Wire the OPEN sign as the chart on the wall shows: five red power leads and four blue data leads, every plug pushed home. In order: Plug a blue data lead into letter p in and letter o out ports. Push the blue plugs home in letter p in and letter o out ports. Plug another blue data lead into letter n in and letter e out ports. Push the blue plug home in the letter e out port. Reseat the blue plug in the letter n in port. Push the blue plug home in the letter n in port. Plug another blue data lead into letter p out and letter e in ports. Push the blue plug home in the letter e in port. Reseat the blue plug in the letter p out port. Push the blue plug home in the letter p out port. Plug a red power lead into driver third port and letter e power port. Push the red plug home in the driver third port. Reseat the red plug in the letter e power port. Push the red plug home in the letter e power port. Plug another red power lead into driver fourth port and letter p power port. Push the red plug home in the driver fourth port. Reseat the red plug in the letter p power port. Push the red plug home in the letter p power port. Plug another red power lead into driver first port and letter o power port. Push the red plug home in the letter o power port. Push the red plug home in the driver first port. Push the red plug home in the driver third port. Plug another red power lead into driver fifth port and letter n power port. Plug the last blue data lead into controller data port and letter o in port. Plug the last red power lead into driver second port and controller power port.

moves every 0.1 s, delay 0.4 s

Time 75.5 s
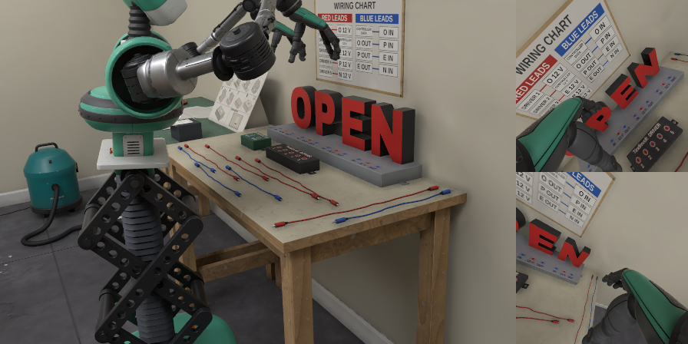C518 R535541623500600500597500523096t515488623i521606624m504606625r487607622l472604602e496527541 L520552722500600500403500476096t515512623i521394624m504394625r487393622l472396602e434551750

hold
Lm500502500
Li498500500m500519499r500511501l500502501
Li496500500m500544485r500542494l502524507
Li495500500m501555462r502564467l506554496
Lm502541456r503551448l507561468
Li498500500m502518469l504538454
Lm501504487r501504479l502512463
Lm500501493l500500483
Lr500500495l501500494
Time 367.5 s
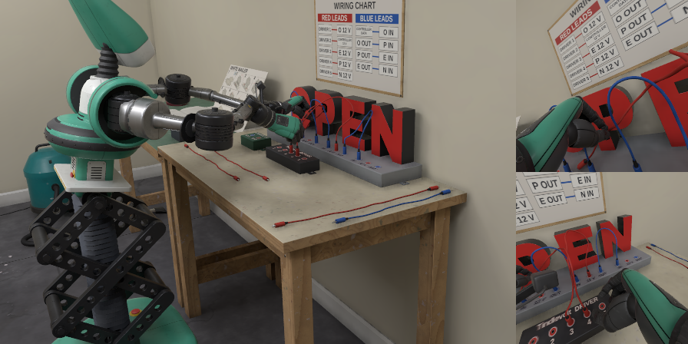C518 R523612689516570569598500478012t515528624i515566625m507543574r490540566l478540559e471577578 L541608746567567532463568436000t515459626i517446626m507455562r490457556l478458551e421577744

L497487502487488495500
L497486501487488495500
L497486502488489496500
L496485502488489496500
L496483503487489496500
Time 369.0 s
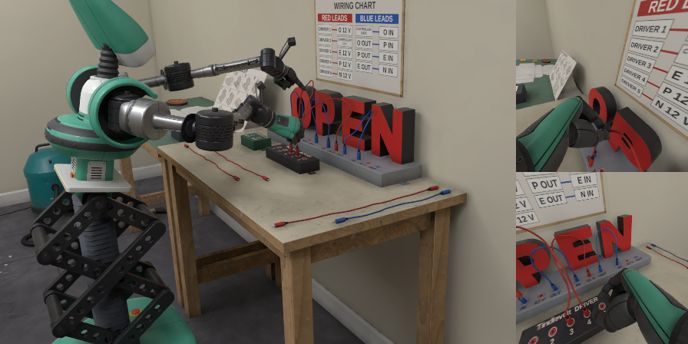C518 R523612689516570569598500478012t515528624i515566625m507543574r490540566l478540559e471578578 L532580750567571522525506403000t515460626i517446626m507455562r489457556l478458551e425564732

L478504493499499500500
L484503495
L490503497
hold
hold
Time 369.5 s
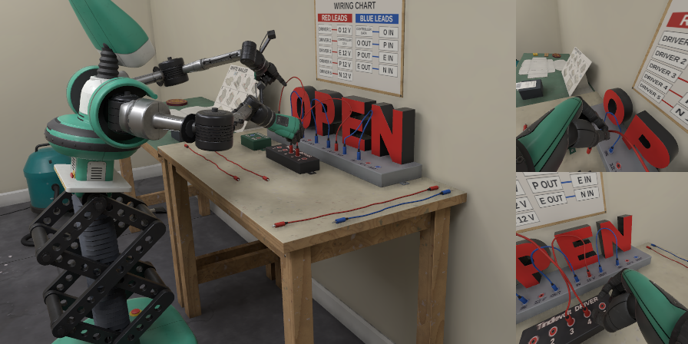C518 R523612689516570569598500478012t515528624i515566625m507543574r490540566l478540559e471578578 L515576747568570521530500404000t515460626i517446626m507455562r489457556l478458551e418562749

hold
hold
L499499500
hold
hold
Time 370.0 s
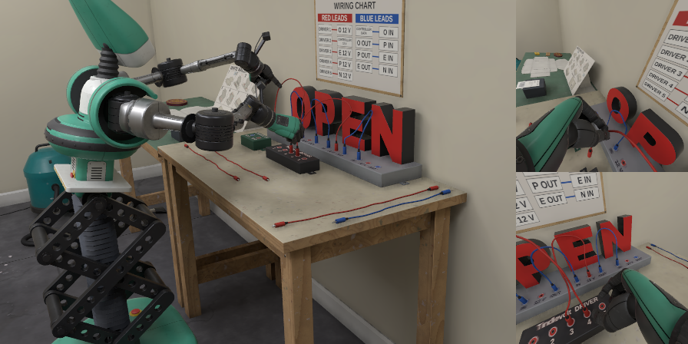C518 R523612689516570569598500478012t515528624i515566625m507543574r490540566l478540559e471578578 L512577746568571521529500404000t515460626i517446626m507455562r489457556l478458551e416563752

hold
hold
hold
hold
R497500499 L499500500499504499500
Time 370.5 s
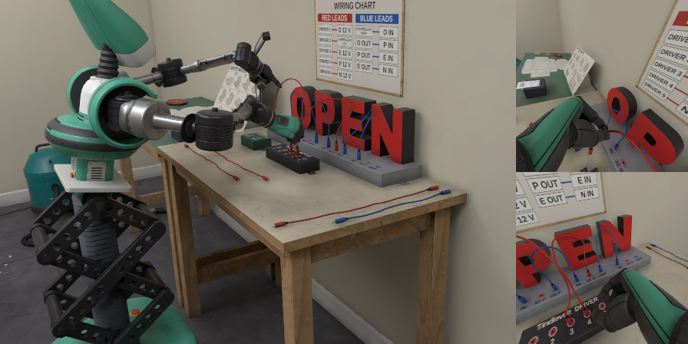C518 R523612689516570569598500478012t515528624i515566625m507543574r490540566l478540559e471578578 L512577746567571521529500404000t515460626i517446626m507455562r489457556l478458551e416563752

R495500498 L499500501499509498500
R492499497 L498500502499513497500
R490499497 L498500502498516497500
R489499498 L498500502498518496500
R489499499 L498500502498519496500e477506524
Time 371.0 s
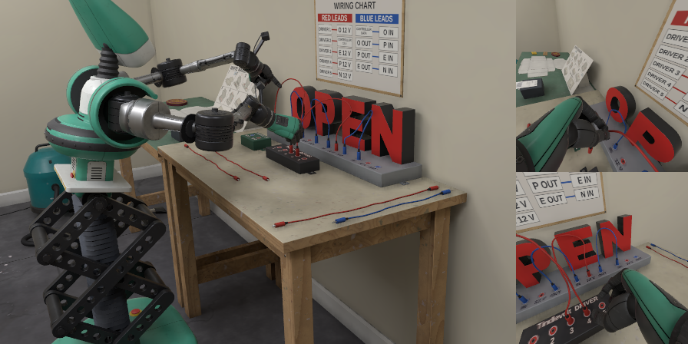C518 R522612689516570569598500478012t515528624i515566625m507543574r490540566l478540559e470578578 L512577746569570517525499403000t515460626i517446626m507455562r489457556l478458551e415564753

R489499501 L499500502499519496500
R489500502 L499500502499519496500
R489500504 L499500502498518496500
R489499506 L499500502498518496500
R488499508 L499500502498519496500
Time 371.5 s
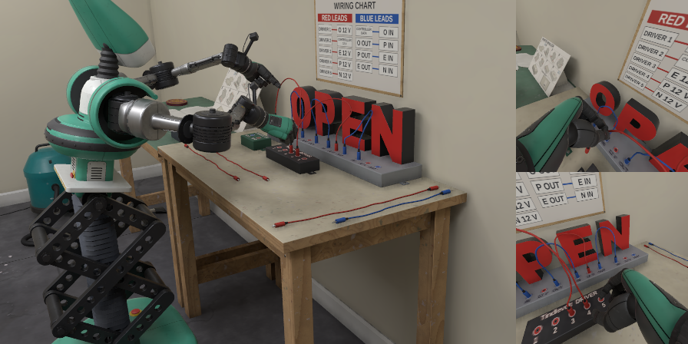C518 R516612687516571569597500478012t515528624i515566625m507543574r490540566l478540559e469578576 L511577746575566493494496400000t515460626i517447626m507455562r489457556l478458551e405567765

R488499510 L499500502498519496500e480505512
R488499514 L500500502498518496500
R488498517e508499517 L500500502498518496500
R488499521e510499522 L500500503498518496500
R488497526 L500499503499518496500
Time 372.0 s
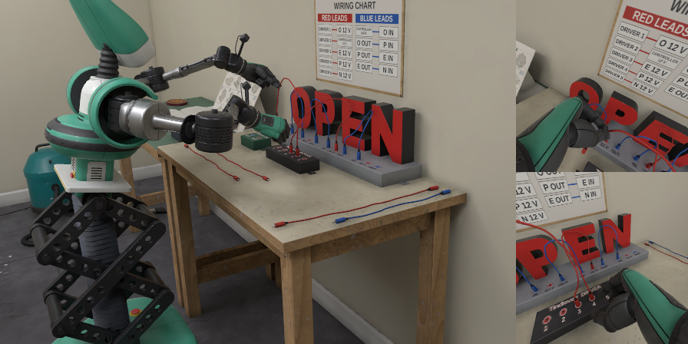C518 R510612691516571569597500478012t515528624i515566625m507543574r490540566l478540559e470578578 L511577746572560465460495409000t515460626i517447626m507455562r489457556l478458551e394573774

R490496534 L500501503499518496500
R492493541 L501499502498518496500
R497491547e510498548 L501500502498515496500
R502489550e507495551 L501500501499512497500
R507491551e504496550 L500499501500508498500
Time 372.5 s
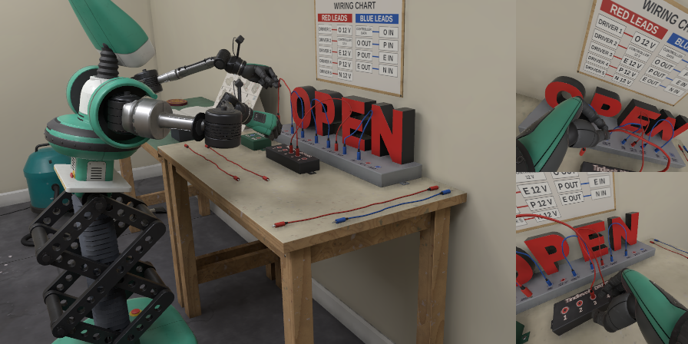C518 R504611702516571569598500478012t515528624i515566625m507543574r490540566l478540559e475579588 L511578746559554441431497428000t515459626i517447626m507455562r489457556l478458551e386575778

R510494549e500498548 L500500500500505499500
R510497540e497499539
R507499529
R504501516 L499500499
R503501508
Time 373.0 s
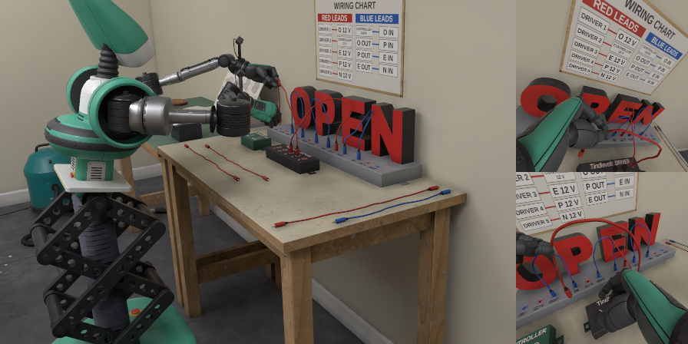C518 R505607729515571569598500478012t515528624i515566625m507543574r490540566l478540559e480578614 L511577746547550427416499445000t515459626i517447626m507455562r489457556l478458551e386578778

hold
hold
hold
R507503505
R514506511
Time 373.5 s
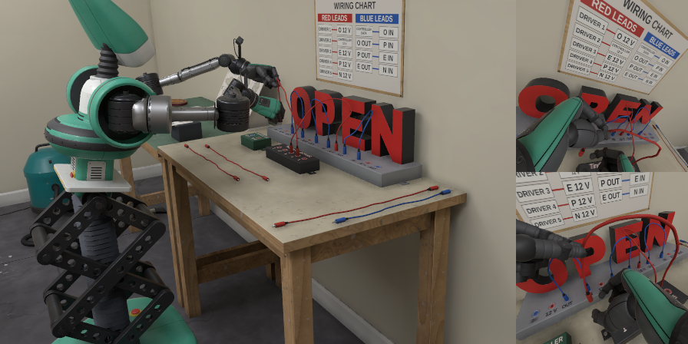C518 R508607741515571569598500478012t515528624i515566625m507543574r490540566l478540559e479578628 L511577746546550427416499446000t515459626i517447626m507455562r489457556l478458551e387579778

R512505514
R506502514
R502500510
R500499504
hold
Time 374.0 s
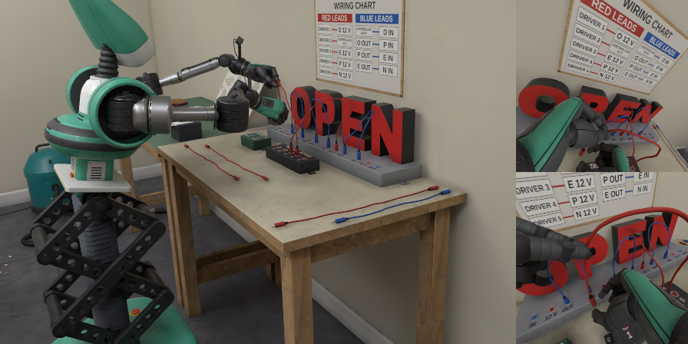C518 R512608744515571569598500478012t515528624i515566625m507543574r490540566l478540559e478579631 L511577746546550427416499446000t515459626i517447626m507455562r489457556l478458551e387579778

hold
hold
R500499499t500503500i500498500
Rt500505500i500496500
R500499499i500496500
Rt500504500i500496500
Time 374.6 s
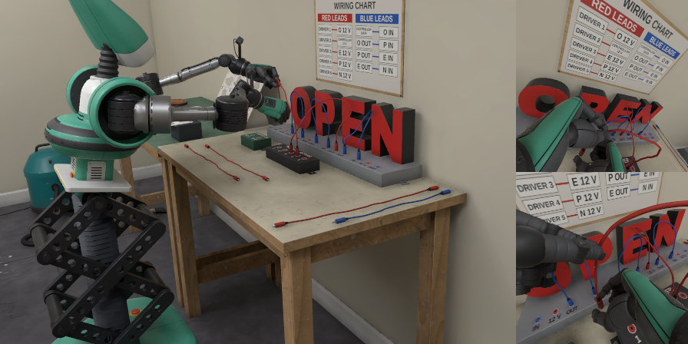C518 R513609747516571569598500478012t515528624i515566625m507543574r490540566l478540559e477580635 L511577746546550427416499446000t515459626i517447626m507455562r489457556l478458551e387579778

Rt500504500i500496500
Rt500504500i501496500
Rt500504500i501495500
Rt500503499i500497499
Rt501508497i501492497m500500498r500500498l501500499
Rt501513495i502487495m500500497r500500497l501500497
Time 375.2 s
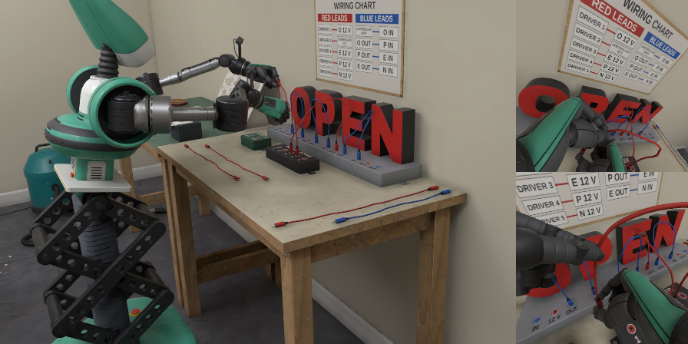C518 R514608747516571569598500478003t515534624i516560625m507543574r490540566l478540559e477580635 L511577746546550427416499446000t515459626i517447626m507455562r489457556l478458551e387579778

Rt501514495i502487495
Ri502487495m500500497r500500497
Rm500500497r500500497l500500498
Rm500500497l500500498 Lt501490497i501509497m500501503r500501502l500501501
Rm500500497r500500497l500500498 Lt500503499i499497499m500501506r501504504l501501502
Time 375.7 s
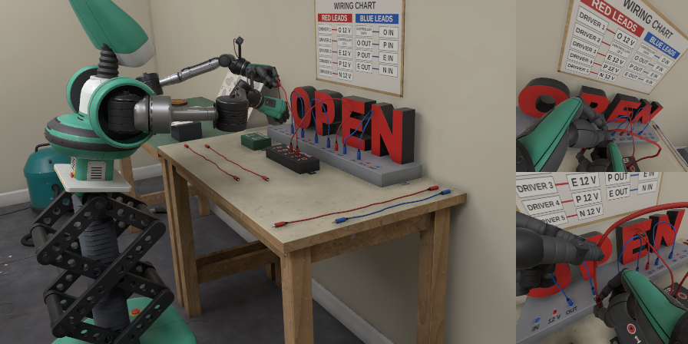C518 R514608747516571569598500478000t515536624i516558625m507544572r490540564l479540558e477580635 L511577746546550427416499446000t515459626i517447626m507455562r489457556l478458551e387579778

Rm500500497l500501498 Lt500511498i498489499m500501510r500502508l501502507
Rm500500497r500501497l500501498 Lt500513499i498488499m499500509r500501507l501501505
Lt500511499i498489500m500501504r500500505l500501503
Rt502513496m500500497r500501498l500501498 Lt500505500i499496500m500500502l500500502
Lt500501500i500499500m500500501r500500502
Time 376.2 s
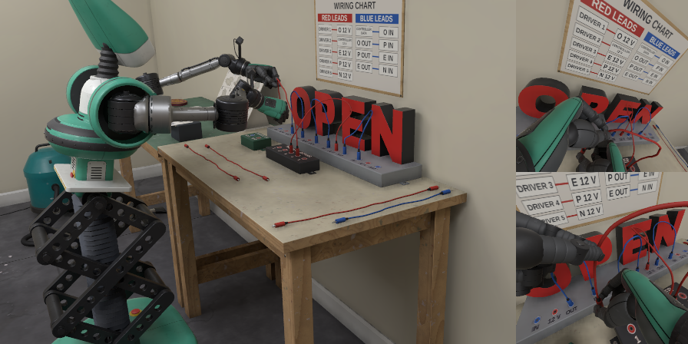C518 R514608747516571569598500478000t515536624i516558625m507544568r490540560l479540554e477580635 L511577746546550427416499446000t515460626i517446626m507456565r490459558l478459552e387579778

Lr500500501
Rm500501499r499501499 Ll500500501
L499499501
L494495507
Rr500502499 L486491515501499501500l501501501
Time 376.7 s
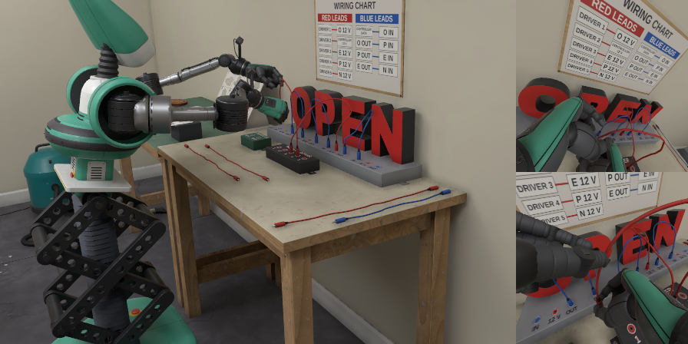C518 R514608747516571569598500478000t515536624i516558625m507544563r490541557l478541551e477580635 L511577746546550427416499446012t515472624i515434625m507457574r490460566l478460558e387579778

L476490521502498502500
L468490523504497503500
L462495521506495505500
L459499517507495505500
R500499499 L458504512507495506500e461491508
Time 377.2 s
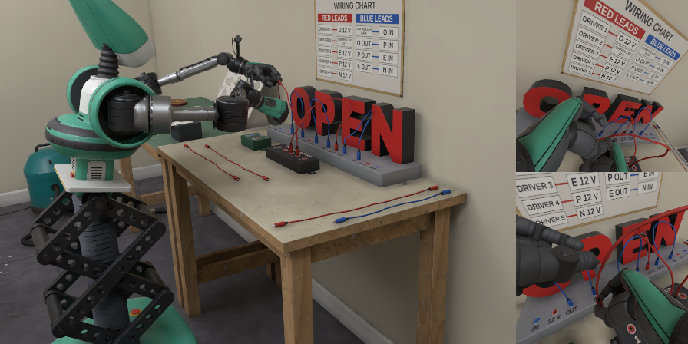C518 R514609747515571569598500478000t515536624i516558625m507545563r490542556l478542551e477580635 L508576749546551427416499446011t515472624i515434625m506456574r490460566l478461559e384578779

Re501496500 L458509508507495506500e460492505
L458513504507495505500
L459516501505496505500
L466515498503498504500
L474513496502499502500
